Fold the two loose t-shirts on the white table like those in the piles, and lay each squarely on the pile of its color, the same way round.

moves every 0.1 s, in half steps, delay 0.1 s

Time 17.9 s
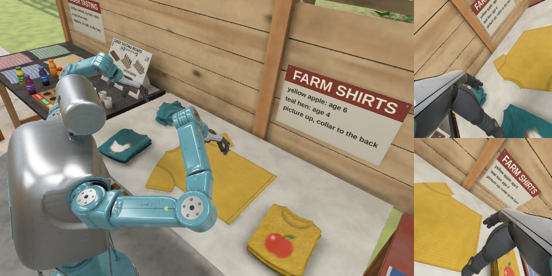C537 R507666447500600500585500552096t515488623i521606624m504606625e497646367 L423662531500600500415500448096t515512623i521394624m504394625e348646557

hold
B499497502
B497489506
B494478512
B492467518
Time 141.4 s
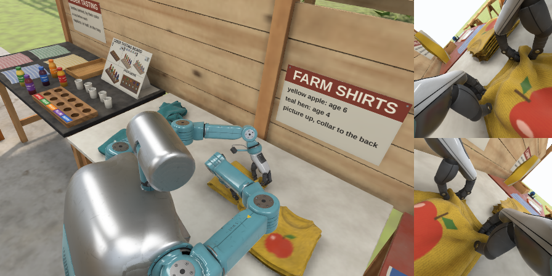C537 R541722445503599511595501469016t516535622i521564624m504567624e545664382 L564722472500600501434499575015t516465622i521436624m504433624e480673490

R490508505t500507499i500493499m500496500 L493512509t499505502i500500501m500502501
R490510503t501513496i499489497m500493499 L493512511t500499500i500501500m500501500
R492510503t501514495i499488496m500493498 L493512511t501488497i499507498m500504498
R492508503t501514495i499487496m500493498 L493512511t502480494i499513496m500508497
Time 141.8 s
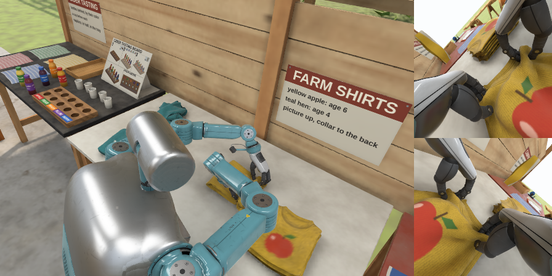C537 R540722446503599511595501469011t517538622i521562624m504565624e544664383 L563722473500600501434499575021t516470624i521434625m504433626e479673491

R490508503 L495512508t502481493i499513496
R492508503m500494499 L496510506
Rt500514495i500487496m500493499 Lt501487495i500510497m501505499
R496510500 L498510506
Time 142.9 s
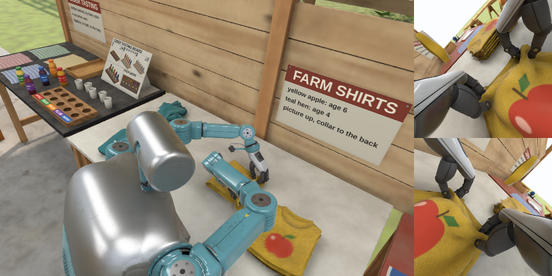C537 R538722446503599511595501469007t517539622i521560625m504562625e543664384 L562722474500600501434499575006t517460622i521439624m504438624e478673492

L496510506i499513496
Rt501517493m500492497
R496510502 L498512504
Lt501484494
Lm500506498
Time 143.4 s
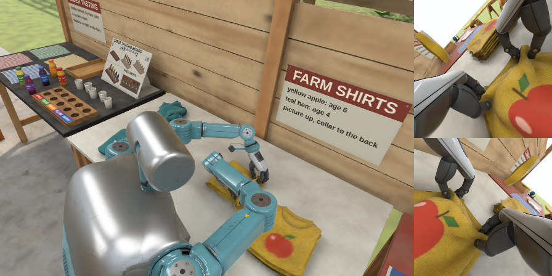C537 R538722446503599511595501469007t517539623i521560625m504561625e543664384 L562722474500600501434499575006t517460622i521440625m504439624e478673492

hold
Lt501483493i500513495m501507498
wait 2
R496504500 L498504506m500507497
R496496500 L498496506
R496486500 L498488504
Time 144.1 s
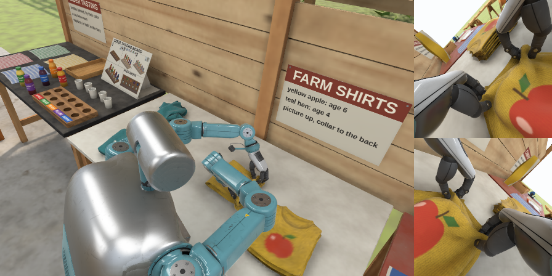C537 R538722446502599511595501469007t517539623i521560625m504561625e543664384 L562722474500600501434499575005t518460623i522440625m504440625e478673492

R498476500 L498478502
R498470502 L498470502
R498468502 L498466502
R498468502i499485495 L498466502
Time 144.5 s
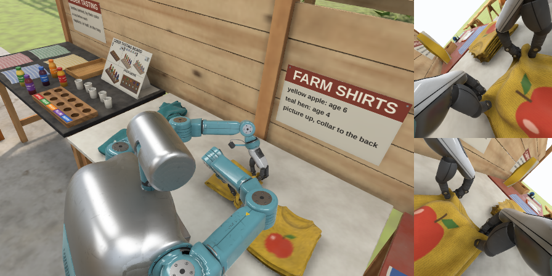C537 R537716447502599511595502469006t517539623i521559625m504560625e543662384 L561717475499600502434498575004t518460623i522440625m504441624e477671493

R500468500 L500468502
R500470500 L500470502
R500474500t501518493m500493498 L500474502
R498480502 L500480502
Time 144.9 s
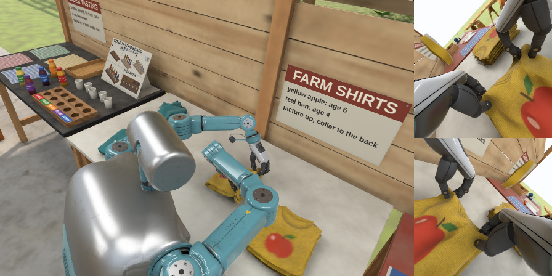C537 R537710447502599511595502469006t517538623i521559625m504560625e543659384 L561711475499600501434498575004t518460623i522440625m504441624e477668493

R498486502t501519493i500485494m501492497 L500486502
L500492500
Rt501520492i499484494
hold
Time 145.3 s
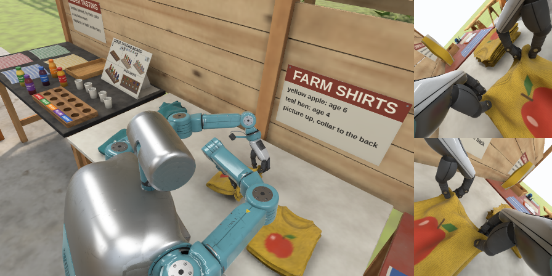C537 R537707447502599511595502469006t518538623i522558625m505559625e543657384 L561707475499600501434498575004t518460623i522440625m504441624e477666493

R500500500
Rm500492497
L500500500
R500494500e498484500 L498494500498498500500
R498486500500498498500m500492496e496472500 L498486502
R496478500e496470500 L496478502498498498500
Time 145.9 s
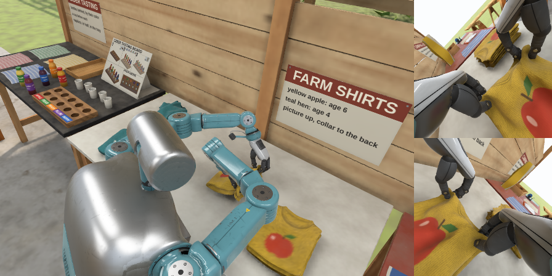C537 R537707447502599511595502469006t517538623i521558626m505559625e543656384 L561707475499600501433499574004t518460623i522440625m504441624e477666493

R496474498498498498500e496472498 L496476502500496498500
R498470500498498498500e496476498 L494472504500496498500
R498468500500498498500e496476498 L494468504498498498500
R498466500500498498500e494470498 L494466502498498498500
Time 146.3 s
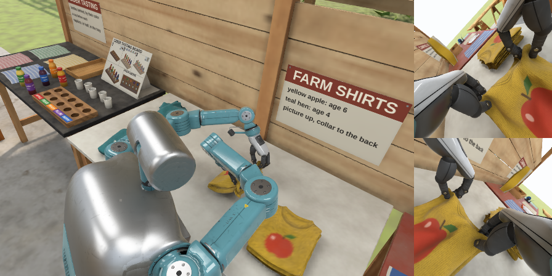C537 R537701447503599510596500471006t517538623i521558626m504559625e542650384 L560702476501600500432500573004t518460623i522440625m504441624e476664495

R498464500500498498500e490460499 L494464502498498498500
R496462500500498498500e490464499 L492462503
R496462500500496498500e492472499 L492460505498498500500
R496462500500496498500e490466497 L494460504498496498500
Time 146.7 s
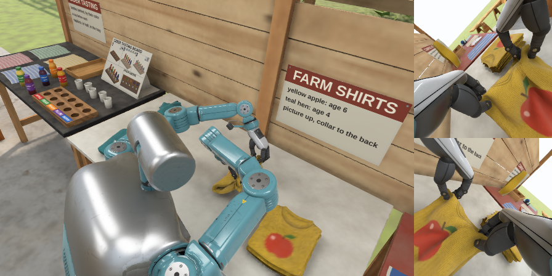C537 R536693447505599511596498473006t517538623i521558626m504559625e540643384 L558693476502600499431502572004t518460623i522440625m504441624e474661496

R498460500500498496500e486458495 L492460505e490476505
R496460500e486464497 L492462503498498498500
R496462500498498498500 L494462500498498498500
R498466498 L496466500
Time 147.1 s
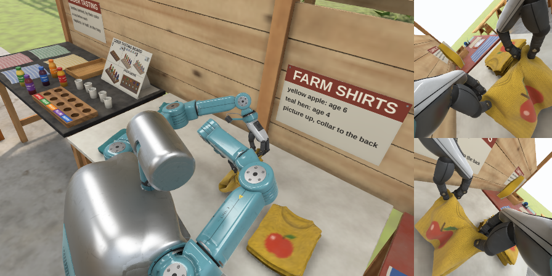C537 R535685447507599511596496474006t517538623i521558626m504559625e538635383 L557685477503600498429504571004t517460623i522440625m504441624e472656497

R498466498500498498500e491472491 L496468502498496500500
R498468498500498498500e485466493 L494468500498496498500
R498472498500496498500e489470491 L494472498498496498500
R498476496500492496500e495476488 L496474496498492498500
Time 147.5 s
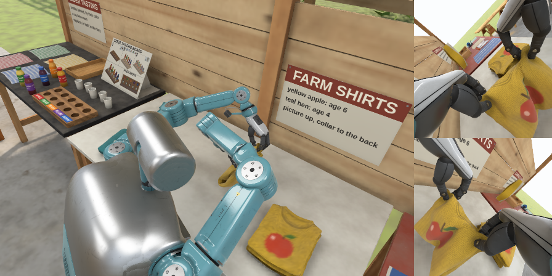C537 R535678447508599510597495476006t517538623i521558626m504559625e535630382 L556678477505600496428506569004t517460623i522440625m504441624e472654497

R501476492500486496500 L498476494498486496500
R505476490500482496500 L495478492500482496500
R507476485500482496500 L495478490500482498500
R511476479500484498500 L495478486498482498500
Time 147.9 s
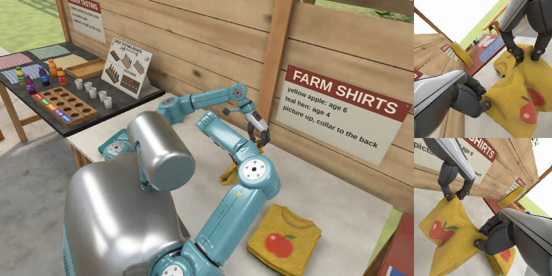C537 R536672445510599511599492486005t518538623i521558626m504559625e536625378 L555673476507600496421508561004t517460623i522440624m504441624e469652499

R512476477500484498500 L495476484498482496500
R514478475500482496500e517474455 L495478484498482496500
R516480471500482496500e513466449 L495478482498484496500
R520480469500482496500e517474449 L493480480498484496500
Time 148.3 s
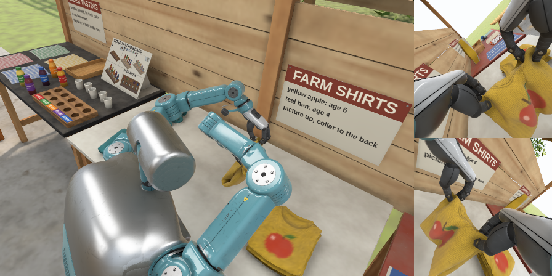C537 R538668441511599512599490497005t518538623i521558626m504558625e540621371 L554669473509599496415510551004t517460623i522440624m504441624e465649500

R520480467500482498500e523486448 L492480476498482496500
R520482467500484498500 L494484476498482498500
R522484464500484496500 L494484476498482498500
R522486464500482496500 L492486476498482498500i498513496e488482501
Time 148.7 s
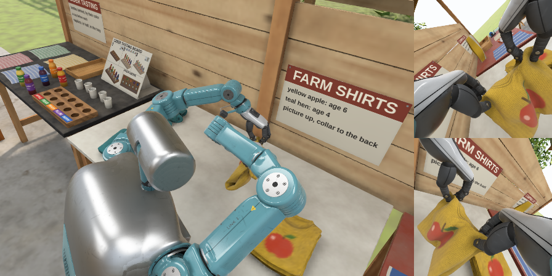C537 R543664433511598514599487511005t519538623i521558626m504558625e544618360 L553664468513599496408513538004t516460622i522440624m504440624e463647501

R520488465500482496500 L492488474498482496500e488482501
R520490467500484496500 L494492472498484496500t502482493i499513495e492480499
R520494467500484498500 L494494474498482498500i500514495m500507498e494484498
R522496466500480498500 L494496472500480498500
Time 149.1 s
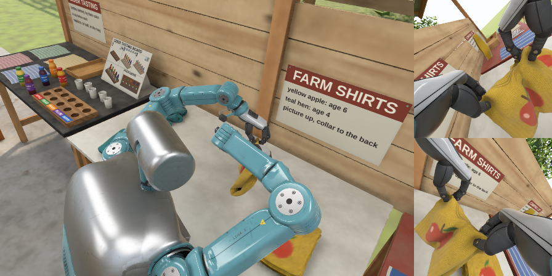C537 R547661426513598515596484524005t519538623i521558626m504558625e549617348 L552662462515599496405516526004t515460623i521441625m504440625e460643501

R522498464502478498500 L492496466500478498500
R522498462502476498500 L493496462502478498500t502481492
R523498460502476498500 L493498460502476498500i499514494m501508496
R525498458500478500500 L495498456500476498500
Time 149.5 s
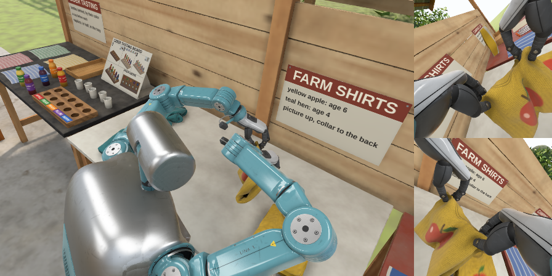C537 R552661419512598518590482539005t520538623i521558626m504558625e554621335 L551661455517598499402517510004t515460623i522441625m504441625e461639499

R527498458500478500500 L495498452500476498500
R527498458502476498500 L495498450500476498500
R527498456502476498500 L494498448500476498500
R529498454502478500500 L494498446500476498500
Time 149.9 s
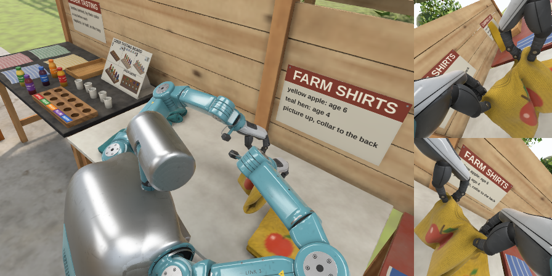C537 R556661411509597521583481552005t520538623i521558626m504557625e557628320 L550661447519598502402519495004t515460623i522442625m505441625e465634495

R527498456500478500500 L494498444502476498500
R527500456500476498500 L496498442502476498500e535462452
R527498456502476498500 L496500442500476498500
R525498456502476498500 L494498444500476498500i498513495
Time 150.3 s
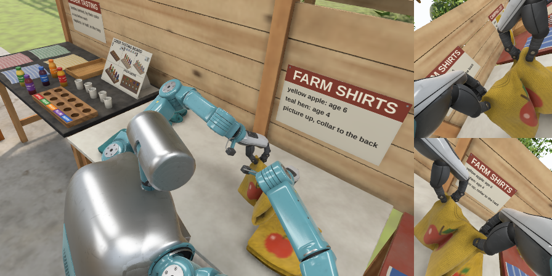C537 R563660401507597523572480567004t520538623i521558626m504557624e557636305 L549660434520598507405521476004t514460623i522442625m505441625e473627486

R525500458502476498500 L496500446500478498500
R523500460502478500500 L496500446500478498500
R521498460502478500500 L496500446500476498500
R520498463500476498500 L497498450502476498500
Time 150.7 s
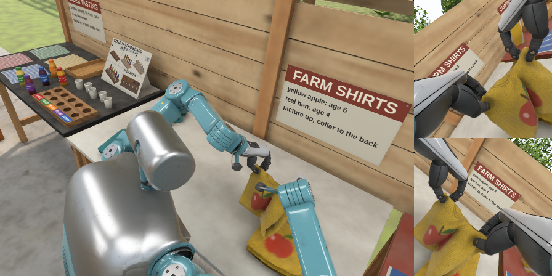C537 R568660392503597525559478577004t521538623i521558626m504557624e554643293 L548660422520597510411522460004t514460623i521442625m505441625e481622474

R518500465500476498500 L497500454502478500500
R514502467500482500500 L497502456500482500500
R514502467500488500500t497520492 L497502454500486500500e514486445
R512504467500490500500 L497504454500488500500e506478441
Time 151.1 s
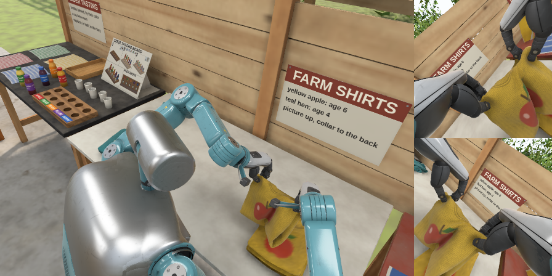C537 R571660385501597526548477585004t521538623i521558626m504557624e550648286 L547660413519597513418523448004t513460623i521442625m505440625e487619461

R512506465500488500500 L497506454500490500500e502476440
R510506465500488500500i499484493 L497506452500490500500e504484442
R510508465500490500500t497520491 L497508454500490500500
R510510467500490500500 L499508454500490500500
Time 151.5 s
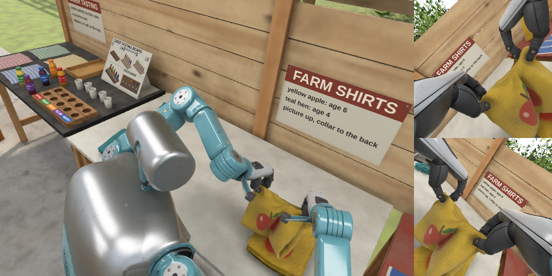C537 R573661377498597526540477589004t521539624i520558625m504557624e547651281 L547662402518597515423523441004t513460623i521442625m505440625e488615448

R510510467498490500500m500494498 L499508456500490500500
R508508469498490500500 L497510458500490500500e500496446
R506508474500490500500 L497510462500490500500e492488444
R504508476500490500500 L500508468500488500500e495494450
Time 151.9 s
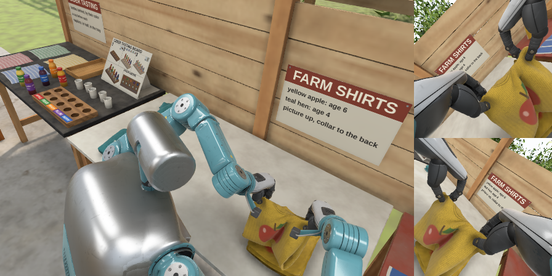C537 R575663371496597525533477592003t521539623i519558625m504556625e544654277 L546664393517597516427523435003t513460623i521442625m505441625e490615437

R505506480500488500500 L500506472500488500500
R505506484500488500500 L499504480500490498500
R503504488500490500500 L499504486500492498500
R502502494
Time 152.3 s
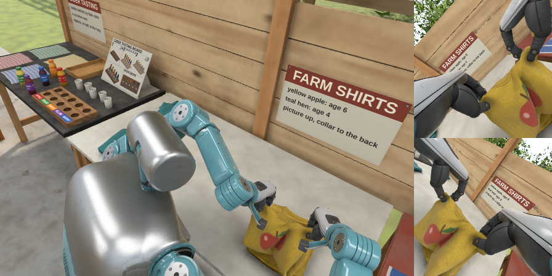C537 R576665367495597525526477594003t521539623i519558625m504556625e543655276 L546665388516597517432523430003t513460623i521443625m505440625e489615428

L500500498
hold
hold
hold
hold
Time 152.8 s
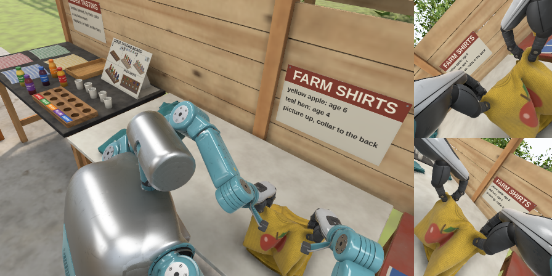C537 R576665366494597525524477594003t521539623i519558625m504556625e543655275 L546665387516597518434524429003t513460623i521443625m505440625e490615426

hold
hold
hold
hold
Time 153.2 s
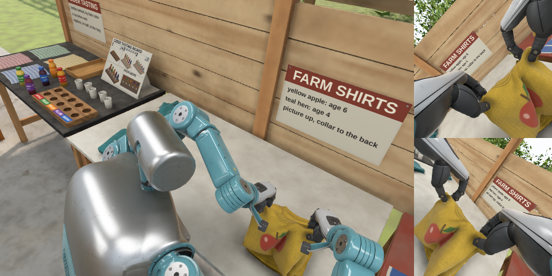C537 R576665366494597525524477594003t521539623i519558625m504556625e543655275 L546665387516597518434524429003t513460623i521443625m505440625e490615426

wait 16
R502504502 L500504502
R502508502498498500500 L500508502498498502500
R504510504 L502510504
R506512506 L502512506
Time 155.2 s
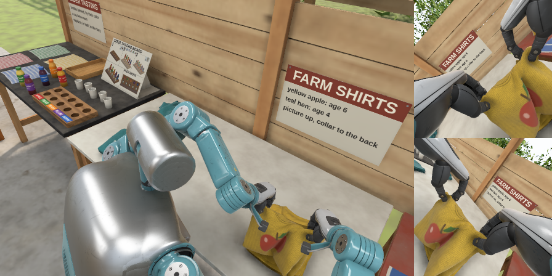C537 R576666367494597524523478595003t521539623i519558625m504556625e543655276 L546666388515597517434523429003t513460623i521443625m505440625e490616426

R506514506 L503514508
R506516506 L503514508
R509516507498500500500 L503514508
R509516507 L503516508498500502500
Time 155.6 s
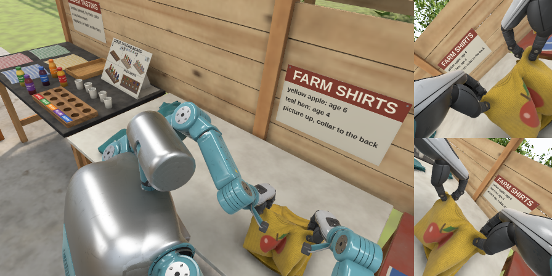C537 R577669368494597524523478595003t521539623i519558625m504556625e543655276 L547669389515597517434523428003t513460623i521443625m505440625e491617428

R509516507 L505516510
R509516507 L505514510
R509514509498500500500 L505514510
R509512511 L507514512
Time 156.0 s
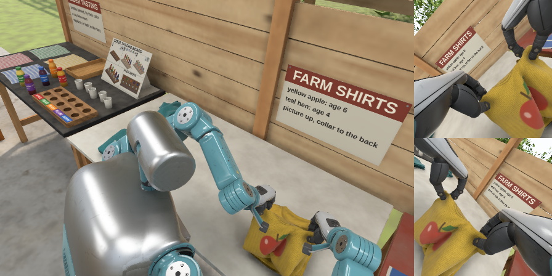C537 R579672370493597523523479595003t521539623i519558625m504556625e545656277 L548673391514598516434521428003t513460623i521443625m505440625e492618429

R511512511 L507514514498498502500
R511514511498500500500 L509514513
R511514513 L509514513
R513514515 L511512515e511518519
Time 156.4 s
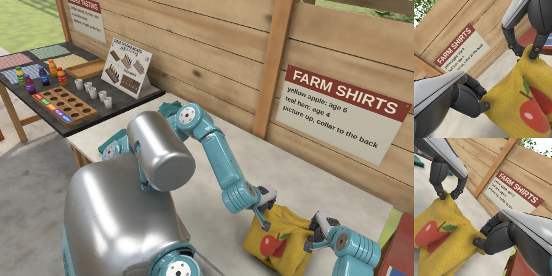C537 R581675372493597522523480595003t521539623i519558625m504556625e547656279 L550676394513598515434520428003t513460623i521443625m505440625e493620431

R513514515498500500500 L511512515498500500500e514522523
R513514517e511492513 L511514517498500502500e511520521
R511514515 L511514517
R511512515 L511514517
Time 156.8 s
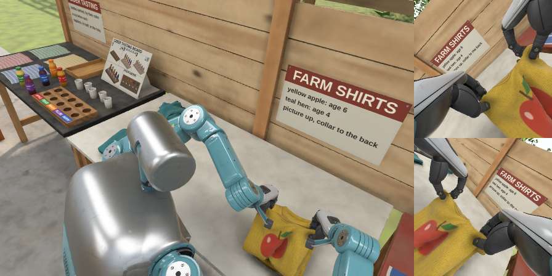C537 R584678376493598521523481595003t521539623i519558625m504556625e549655282 L552679397512598514434519428003t513460623i521443625m505441625e496624435

R511514515498500500500 L513514515498500500500
R513516515 L513516517e509520521
R513516515498500500500 L511516517498500502500e511524521
R513518517496500500500 L511518515e511526519
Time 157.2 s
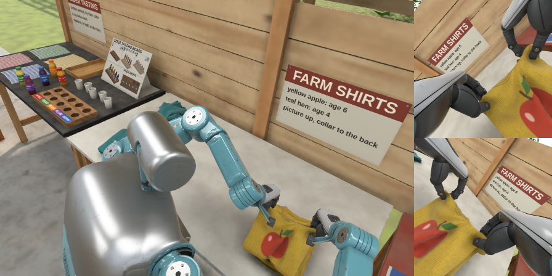C537 R586681379492598520523482596003t521539623i519558625m504556625e551655285 L555682400512598513434518427003t513460623i521443625m505441625e497626438

R513520517 L513520517498500502500e511530521
R513522517498500500500 L513522519498500502500e512534525
R515522517498500500500 L513524519498500502500e511532521
R513522517496498500500 L511522517498500502500e505516516
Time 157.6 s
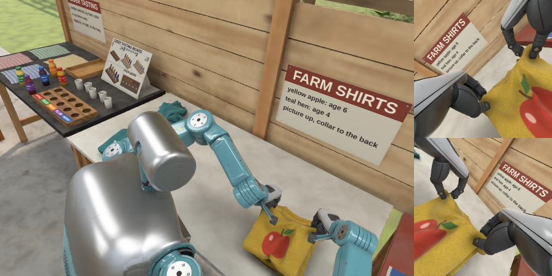C537 R589686383492598518523484596003t521539623i519558625m504556625e554656289 L558686404510599512433516427003t513460623i521443625m505441625e500633443

R513526517 L511524517498500502500e501514516
R513522517496500500500 L513522519496500502500e507524516
R511518515 L511520515e507530518
R509516513496500500500 L509518513498500502500e505526516
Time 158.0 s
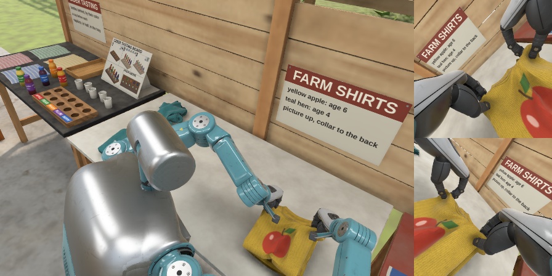C537 R591690386491598516523487597003t521539623i519558625m504556625e557656293 L560690407509599510433514427003t513460623i521443625m505441625e501637446

R509514509 L507514512498500502500
R507510508498500500500 L505508508
R502504504498500500500 L502504504
hold
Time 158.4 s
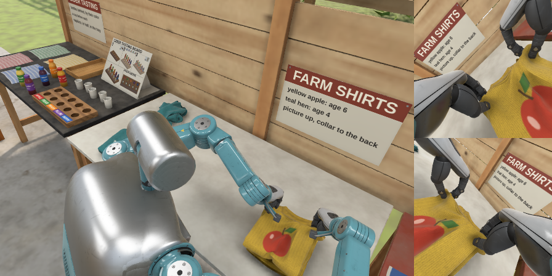C537 R593693388491599513523489597003t521539623i519558625m504556625e558656296 L561693409507599509433512427003t513460623i521443625m505441625e502641448

hold
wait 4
R504506504498500500500 L502506504498500502500
R509512507496500500500 L507512510496500504500
R511518511 L511518515496500504500
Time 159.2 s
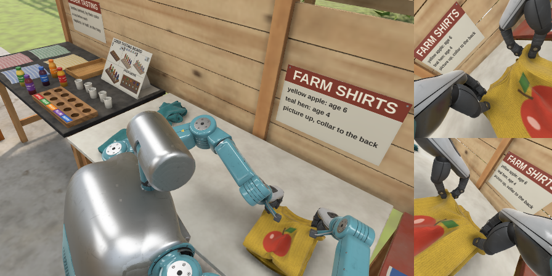C537 R593694388491599513523490597003t521539623i519558625m504556625e559656297 L562694410507599509432511427003t513460623i521443625m505441625e502642449

R513520513496500500500 L511520517496500504500e505526512
R513522515496498500500 L511522517496500502500e505534516
R513524517494498500500 L513524517496500502500e503530514
R511524515 L511524515496500502500
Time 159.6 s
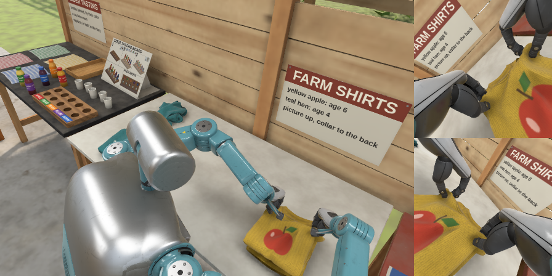C537 R596698391490599510522493597003t521539623i519558625m504556625e560657302 L564698413504600506432507427003t513460623i521443625m505441625e502646451

R511520511496500500500 L509522513496500504500
R509520509496500500500 L507520512496500504500
R507520510496500500500 L507520512
R507520508496500500500 L507520510498500502500
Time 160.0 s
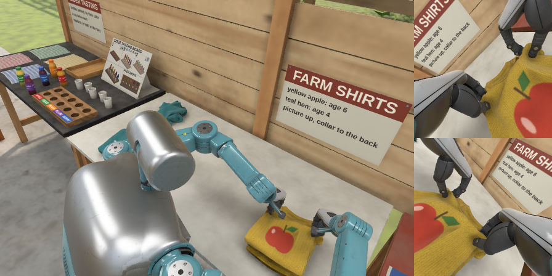C537 R598703394489599506521496598003t521539623i519558625m504556625e562658306 L566703416502600503432503427003t513460623i521443625m505441625e503650453

R507520508496500500500 L505520508496500502500e502522506
R506520506496500500500 L505520508e503528508
R506522506496500500500t497520492i501483494 L505522508498500502500e502526506
R506522504496500500500 L506522506498500504500e502520502
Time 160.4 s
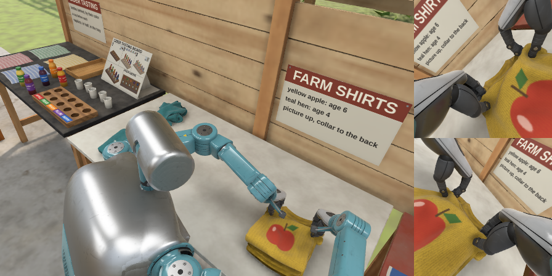C537 R599705395489599504522498598003t521539623i519558625m504556625e563659309 L567706417501600501432501427003t514460623i521443625m505441625e503654454

R506524504496500500500 L506522506498500504500
Rm500494497
Rt496521491 Lt504480492
hold
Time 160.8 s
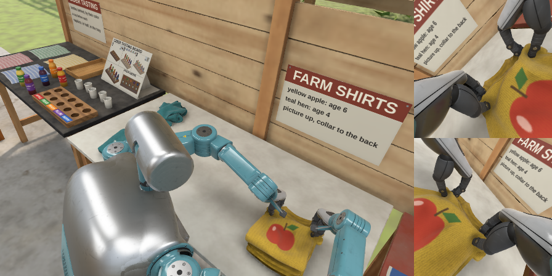C537 R599705396489599503522500598003t522538624i522557626m504556624e564659311 L567706417499600500432499427003t513461623i521443624m505441625e503655455

Rm501494497
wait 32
R502518502 L504516504502500500500
R502512500502500500500 L504510504504498498500
R502504500504500500500 L504504504506498498500
R502498500504500500500 L504498504506500498500
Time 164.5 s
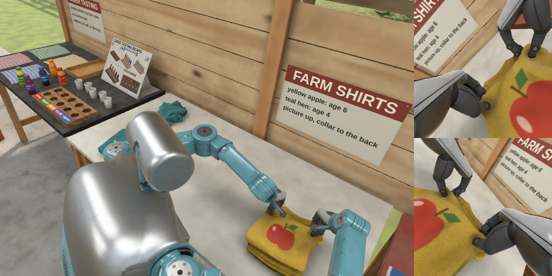C537 R599705396489599503522499598003t523538623i522558626m504556624e564659310 L567706417500600500432500426003t513461623i521443624m505441625e503655455

R500494500506500500500 L502494504506500496500
R500492500508500499500 L502492502506500496500
R500492498512502497500 L500492500509500491500
R500494498518502497500 L498494498515500487500i499513495
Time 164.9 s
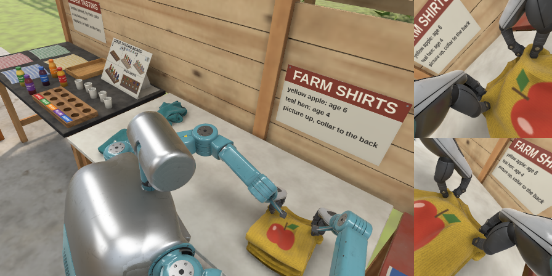C537 R599704396489599506522496598003t522539623i522557626m504556624e563659308 L568704418502600504433504426003t513460623i521443625m505441625e503654454

R500496496522502497500 L498498498517500485500
R500498496524502494500 L500498498517500485500
R500500496522502495500 L498498498517500485500e503512490
R500498498522504495500 L498498498517500485500
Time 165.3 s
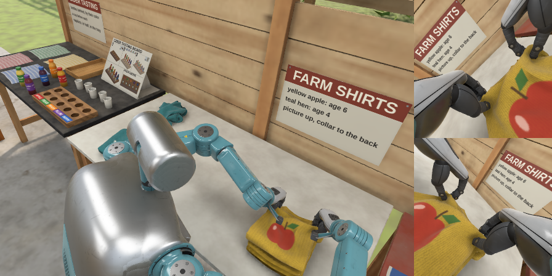C537 R599702396493597522523481595003t522539623i522558626m504555624e561662302 L568703418513598515434520428003t514460623i521443625m505441625e503653452

R500498498522504497500 L498500498517500485500e503520492
R500500498524502496500 L498500498517500485500e503526492
R500502496524502494500 L498502498517502485500e503530492
R500502498522502495500 L498502498517500485500e503526490
